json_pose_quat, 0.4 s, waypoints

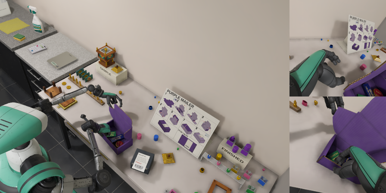R 495 44 906, 0 1 -100, 100 1 0, 4, tips 15 36 124, 23 55 126, 6 56 125, -10 40 66, -22 39 59. L 669 151 973, -4 -79 -61, -100 4 1, 47, tips 15 -16 125, 24 -78 125, 7 -77 125, -10 -40 65, -22 -39 59. Base. Camera 48 -853 2267, 46 53 -71, 79 -62 5
{"right": {"position": [0.495, 0.044, 0.906], "rotation": [0.000, -0.703, -0.711, -0.003], "gripper": 0.004, "thumb": [0.015, 0.036, 0.124], "index": [0.023, 0.055, 0.126], "middle": [0.006, 0.056, 0.125], "ring": [-0.010, 0.040, 0.066], "little": [-0.022, 0.039, 0.059]}, "left": {"position": [0.669, 0.151, 0.973], "rotation": [0.322, 0.622, -0.647, 0.302], "gripper": 0.047, "thumb": [0.015, -0.016, 0.125], "index": [0.024, -0.078, 0.125], "middle": [0.007, -0.077, 0.125], "ring": [-0.010, -0.040, 0.065], "little": [-0.022, -0.039, 0.059]}, "base": [0.000, 0.000, 0.000]}

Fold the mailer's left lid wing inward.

{"right": {"position": [0.496, 0.044, 0.903], "gripper": 0.000, "thumb": [0.017, 0.057, 0.117], "index": [0.021, 0.043, 0.121], "middle": [0.005, 0.045, 0.121], "ring": [-0.010, 0.040, 0.063], "little": [-0.021, 0.040, 0.057]}, "left": {"position": [0.659, 0.148, 0.971], "rotation": [0.321, 0.625, -0.644, 0.303], "gripper": 0.049, "thumb": [0.015, -0.014, 0.125], "index": [0.024, -0.080, 0.125], "middle": [0.007, -0.079, 0.125], "ring": [-0.010, -0.040, 0.066], "little": [-0.021, -0.039, 0.059]}}
